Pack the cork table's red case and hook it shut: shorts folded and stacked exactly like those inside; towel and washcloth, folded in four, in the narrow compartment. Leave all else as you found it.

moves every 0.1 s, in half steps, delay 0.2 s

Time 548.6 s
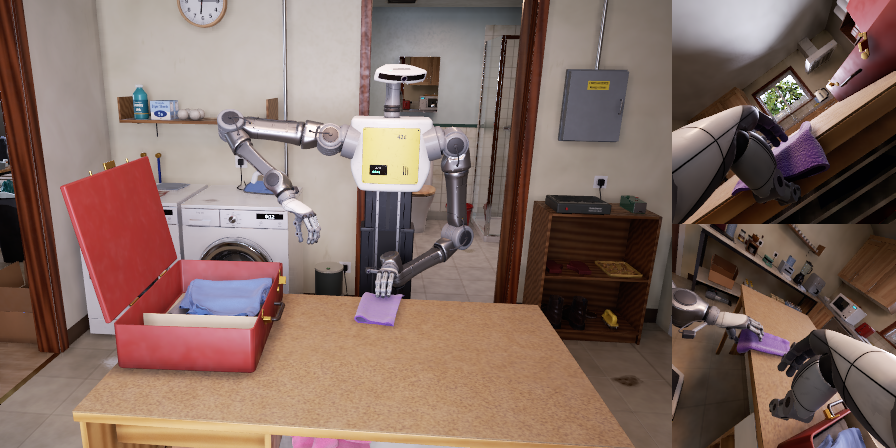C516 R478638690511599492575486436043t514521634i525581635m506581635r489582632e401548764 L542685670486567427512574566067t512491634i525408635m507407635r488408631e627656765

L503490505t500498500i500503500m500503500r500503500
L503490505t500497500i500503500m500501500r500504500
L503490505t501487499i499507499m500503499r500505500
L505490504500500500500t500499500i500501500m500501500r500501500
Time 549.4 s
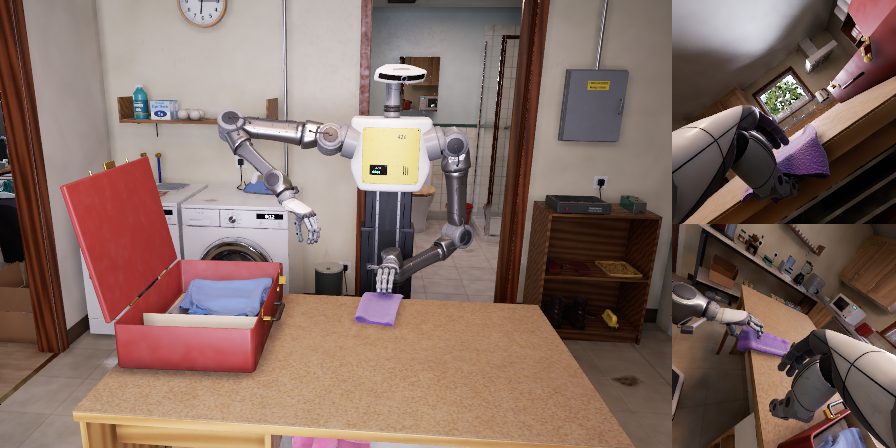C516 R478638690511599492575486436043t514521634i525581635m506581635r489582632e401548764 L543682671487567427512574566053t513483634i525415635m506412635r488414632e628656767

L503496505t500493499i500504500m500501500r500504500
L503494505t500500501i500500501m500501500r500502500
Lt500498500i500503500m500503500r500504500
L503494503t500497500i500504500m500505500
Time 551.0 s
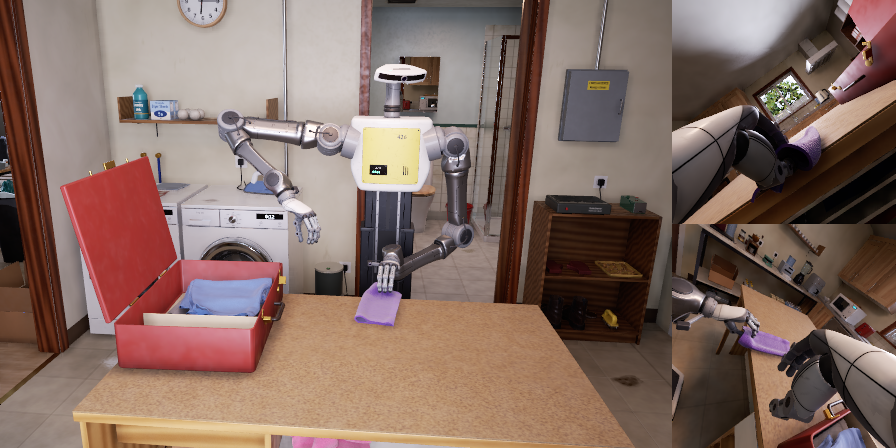C516 R478638690511599492575486436043t514521634i525581635m506581635r489582632e401548764 L544680673487567427512574566006t518456630i524435633m507433634r489432632e629656770

Lt502477492i498513496m500506498
L503500503t505463483i497522492m500509496r500502500
Lt504468483i498519492m499510496r500502500
L503500505t503469483i498519492m499510496r500502500
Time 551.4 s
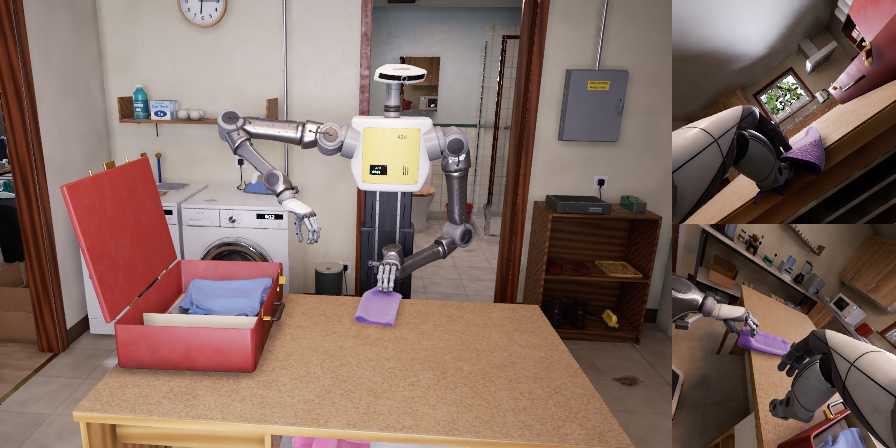C516 R478638690511599492575486436043t514521634i525581635m506581635r489582632e401548764 L544680673487567427512574566005t518456631i524436634m507434634r489435632e629656770

L503498505t503469483i498520492m499510496r500502500
L503498505t504469483m500511496r500502500
Lt504468482i497521491r500502500
L503500505t504468482i496522491m500512495r500502500
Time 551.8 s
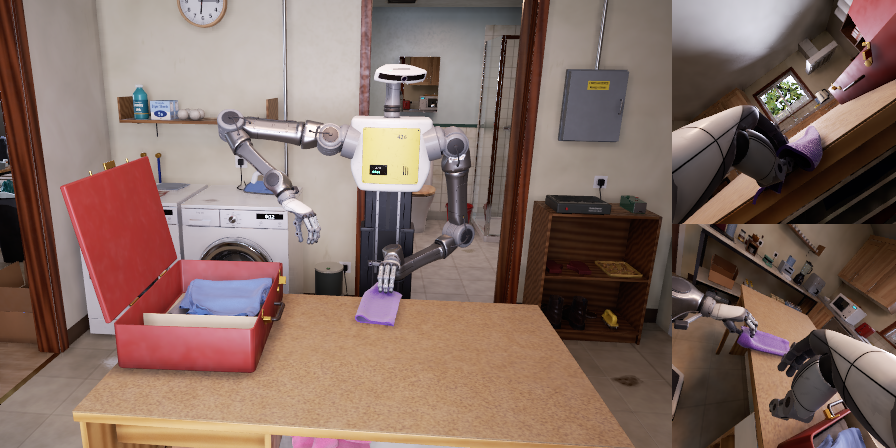C516 R478638690511599492575486436043t514521634i525581635m506581635r489582632e401548764 L544680674487567427512574566003t518455631i525436634m506435634r489438632e630655770

Lt504468482
Lt504468482
Lt504467481r500501500
Lt504467481i501523490m500511495
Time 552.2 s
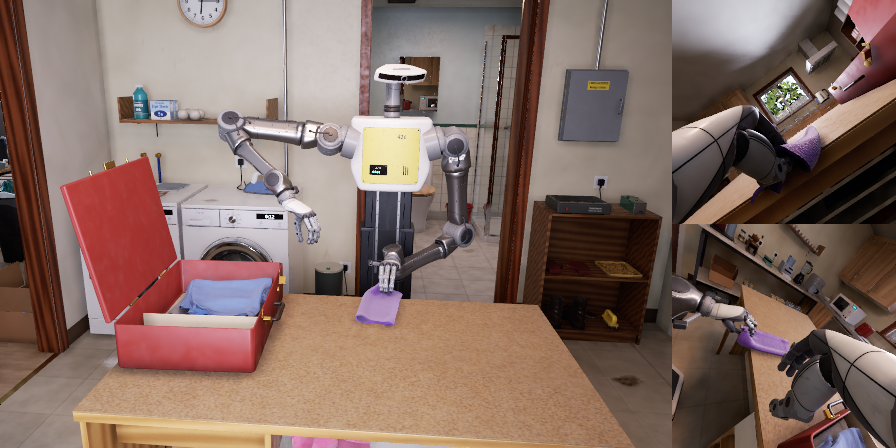C516 R478638690511599492575486436043t514521634i525581635m506581635r489582632e401548764 L544680674487567427512574566002t518455632i521436635m506436634r489440632e630655771

Lt504467481
Lt504467482
Lt504466482m499513495r500501500
Lt504466482i494521491
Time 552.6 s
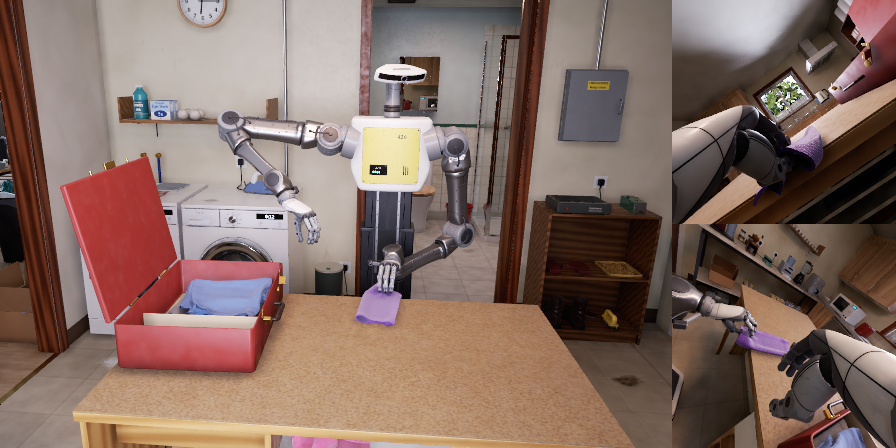C516 R478638690511599492575486436043t514521634i525581635m506581635r489582632e401548764 L544680674487567427512574566002t518455632i528438634m507435635r489440632e630655771

L503498503t504466481m499514494
L505496512502500501500t504465480m499515493r500502500
L506492522504500499500t505465480m499515493
L507488529t505464480
